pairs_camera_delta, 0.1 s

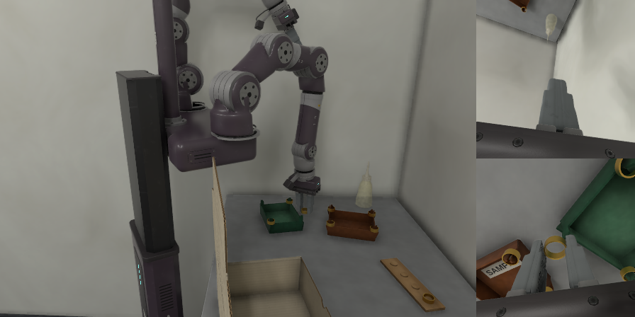R 235 175 1191, 9 92 39, -82 -15 56, 27. L 209 -397 1195, 53 78 35, -13 -33 93, 0. Base. Camera 658, -1 -94 -33

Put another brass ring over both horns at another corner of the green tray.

R: position x=-10 y=-3 z=+13 rotation rx=+0.4 ry=-2.8 rz=-1.0 grip=-26 | L: position x=+0 y=+0 z=+0 | base forward=+0 left=+0 turn_left=+0.0
